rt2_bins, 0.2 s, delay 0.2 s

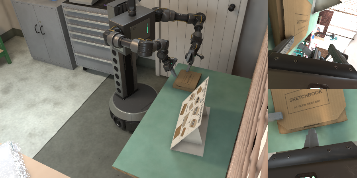R 503 -4 798, 47 18 -87, 36 -93 0, 0. L 543 97 857, 35 -91 -20, 7 -19 98, 109. Base. Camera 1519 -1311 2062, -58 50 -65, 69 72 -6

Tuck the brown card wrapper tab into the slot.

0 128 128 128 128 128 128 255 128 128 126 128 128 128 1 128 128 128
